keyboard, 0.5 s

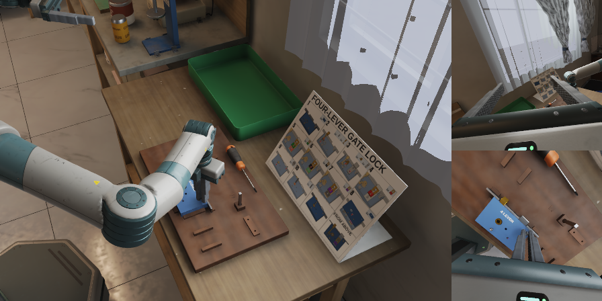R -74 1058 818, 0 100 0, 88 0 -48, 8. L -357 613 1145, 99 7 -14, -15 12 -98, 128. Base. Camera 1125, 0 72 69, 100 0 0

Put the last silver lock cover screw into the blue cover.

R> f7 x8
